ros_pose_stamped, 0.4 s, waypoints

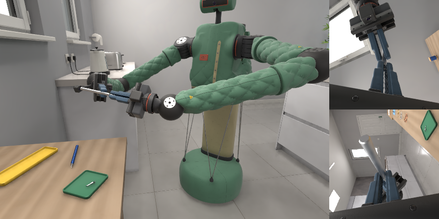R 950 -65 195, 49 87 -3, 13 -10 -99, 8. L 943 -18 190, 36 -92 14, 63 13 -76, 5. Camera 1354 505 348, -77 -56 -31, -59 81 -1
right_pose: {position: {x: 0.9503, y: -0.0655, z: 0.1953}, orientation: {x: -0.705, y: 0.124, z: -0.229, w: 0.659}}
right_gripper: {position: 0.0084}
left_pose: {position: {x: 0.9427, y: -0.0179, z: 0.1904}, orientation: {x: 0.107, y: 0.648, z: -0.651, w: 0.381}}
left_gripper: {position: 0.0046}

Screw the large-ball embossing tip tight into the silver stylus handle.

right_pose: {position: {x: 0.9508, y: -0.0660, z: 0.1950}, orientation: {x: -0.704, y: 0.124, z: -0.228, w: 0.661}}
right_gripper: {position: 0.0000}
left_pose: {position: {x: 0.9432, y: -0.0184, z: 0.1897}, orientation: {x: 0.365, y: 0.546, z: -0.436, w: 0.615}}
left_gripper: {position: 0.0000}
